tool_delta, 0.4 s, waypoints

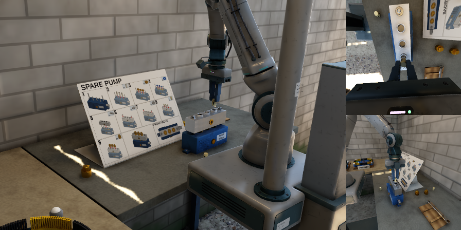R 178 398 1358, 1 100 1, -71 0 70, 14. Base. Camera 587, 1 33 94, 100 -4 0

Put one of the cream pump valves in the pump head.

R501500534500500500493 B500500500
